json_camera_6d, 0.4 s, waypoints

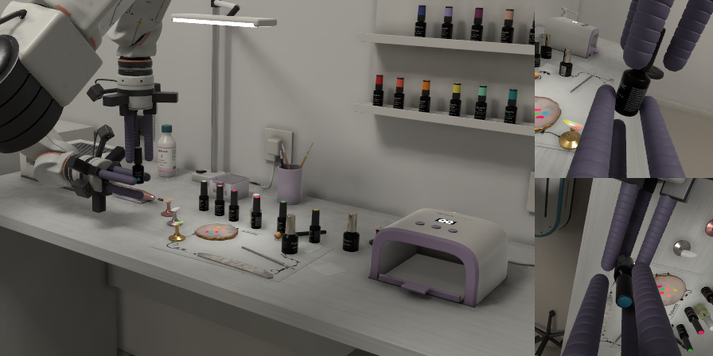R -250 -44 1420, -2 97 26, -48 -24 85, 27. L -252 13 1436, 81 17 -55, -49 -31 -82, 27. Camera 501, 3 -97 -26
{"right": {"position": [-0.250, -0.044, 1.420], "rotation": [-0.878, 0.105, -0.468, -0.479, -0.235, 0.846], "gripper": 0.027}, "left": {"position": [-0.252, 0.013, 1.436], "rotation": [0.316, -0.933, 0.171, -0.486, -0.314, -0.815], "gripper": 0.027}}

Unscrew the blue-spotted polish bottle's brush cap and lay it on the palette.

{"right": {"position": [-0.250, -0.044, 1.420], "rotation": [-0.877, 0.101, -0.469, -0.479, -0.242, 0.844], "gripper": 0.000}, "left": {"position": [-0.251, 0.013, 1.436], "rotation": [0.316, -0.933, 0.171, -0.486, -0.314, -0.815], "gripper": 0.000}}
